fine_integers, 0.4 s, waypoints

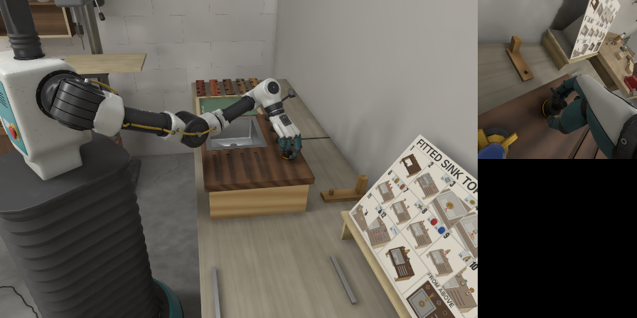R 597 -391 175, 0 0 -100, -16 -99 0, 35, tips 15 22 124, 24 72 125, 6 72 125, -10 40 66, -21 39 60. Base. Camera -269 -947 786, 62 57 -54, 68 -74 1
59721,-39130,17493,-31295,2543,12,3518,1466,2169,12391,2356,7172,12535,644,7202,12501,-986,4013,6610,-2145,3870,5963,0,0,0

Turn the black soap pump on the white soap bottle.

59727,-39133,17499,-31296,2543,11,2441,1466,2562,12395,2357,6386,12538,642,6427,12504,-989,4018,6627,-2125,3868,5975,-2,-8,2
